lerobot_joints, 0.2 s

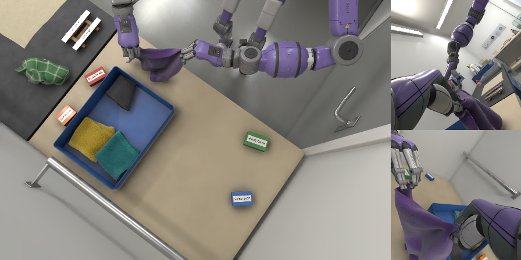R joints 129 62 -122 102 90 -29 4, 556 -231 218, 16 4 -99, 80 59 15, 1, tips 15 44 121, 21 60 125, 3 59 125, -12 54 122. L joints 79 40 -79 103 134 -9 -82, 490 -75 210, 35 -65 -68, -8 70 -71, 0, tips 16 -41 125, 22 -52 126, 3 -50 125, -12 -43 120. Torso joints 480. Base. Camera 844 153 1302, -13 -7 -99, -47 88 0
{"right_j1.pos": 129.0, "right_j2.pos": 61.8, "right_j3.pos": -121.8, "right_j4.pos": 101.9, "right_j5.pos": 90.0, "right_j6.pos": -28.5, "right_j7.pos": 3.7, "right_grip.pos": 1, "right_thumb_x.pos": 14.8, "right_thumb_y.pos": 43.8, "right_thumb_z.pos": 121.2, "right_index_x.pos": 20.6, "right_index_y.pos": 59.9, "right_index_z.pos": 125.0, "right_middle_x.pos": 3.0, "right_middle_y.pos": 59.3, "right_middle_z.pos": 124.9, "right_ring_x.pos": -12.4, "right_ring_y.pos": 53.7, "right_ring_z.pos": 121.9, "left_j1.pos": 78.6, "left_j2.pos": 39.6, "left_j3.pos": -78.9, "left_j4.pos": 103.4, "left_j5.pos": 134.4, "left_j6.pos": -9.1, "left_j7.pos": -81.5, "left_grip.pos": 0, "left_thumb_x.pos": 16.2, "left_thumb_y.pos": -41.2, "left_thumb_z.pos": 125.3, "left_index_x.pos": 22.4, "left_index_y.pos": -52.0, "left_index_z.pos": 126.2, "left_middle_x.pos": 2.8, "left_middle_y.pos": -50.2, "left_middle_z.pos": 124.6, "left_ring_x.pos": -11.5, "left_ring_y.pos": -43.2, "left_ring_z.pos": 120.0, "t1.pos": 480.5, "forward.pos": 0.0, "left.pos": 0.0, "turn_left.pos": 0.0}

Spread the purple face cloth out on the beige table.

{"right_j1.pos": 129.0, "right_j2.pos": 61.8, "right_j3.pos": -121.8, "right_j4.pos": 101.9, "right_j5.pos": 89.9, "right_j6.pos": -28.5, "right_j7.pos": 3.7, "right_grip.pos": 0, "right_thumb_x.pos": 18.2, "right_thumb_y.pos": 64.5, "right_thumb_z.pos": 111.1, "right_index_x.pos": 19.9, "right_index_y.pos": 42.8, "right_index_z.pos": 118.0, "right_middle_x.pos": 4.0, "right_middle_y.pos": 50.2, "right_middle_z.pos": 120.7, "right_ring_x.pos": -12.4, "right_ring_y.pos": 53.6, "right_ring_z.pos": 121.9, "left_j1.pos": 78.6, "left_j2.pos": 39.6, "left_j3.pos": -78.9, "left_j4.pos": 103.4, "left_j5.pos": 134.4, "left_j6.pos": -9.1, "left_j7.pos": -81.5, "left_grip.pos": 0, "left_thumb_x.pos": 19.3, "left_thumb_y.pos": -74.9, "left_thumb_z.pos": 108.5, "left_index_x.pos": 18.5, "left_index_y.pos": -30.0, "left_index_z.pos": 115.8, "left_middle_x.pos": 4.4, "left_middle_y.pos": -42.3, "left_middle_z.pos": 120.4, "left_ring_x.pos": -11.5, "left_ring_y.pos": -43.1, "left_ring_z.pos": 119.9, "t1.pos": 480.5, "forward.pos": 0.0, "left.pos": 0.0, "turn_left.pos": 0.0}
